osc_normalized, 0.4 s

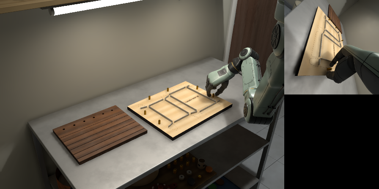R 568 -273 39, 31 -15 -94, 43 90 0, 9, tips 19 37 148, 21 77 150, 8 54 83, -13 48 75. Camera -299 771 798, 71 -49 -50, -57 -82 -1

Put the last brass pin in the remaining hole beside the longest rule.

[0.006, -0.021, 0.207, 0.019, 0.028, -0.048, 0.55, -0.001, -0.080, 0.004, -0.007, 0.075, 0.001, 0.000, -0.006, 0.021, 0.000, 0.002, 0.010]
